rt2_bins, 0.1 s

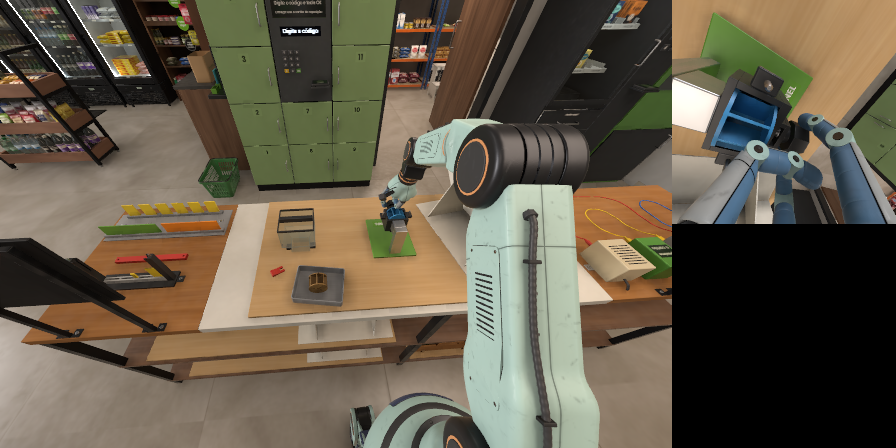R 632 -42 994, 21 7 -98, 98 0 21, 41, tips 0 28 103, 24 14 153, -25 14 153. Base. Head -4 48. Camera 49 205 1559, 67 -4 -74, -7 -100 0

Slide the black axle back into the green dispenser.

0 128 128 128 128 128 128 166 128 128 128 128 128 128 127 129 128 128 128 128 128 128
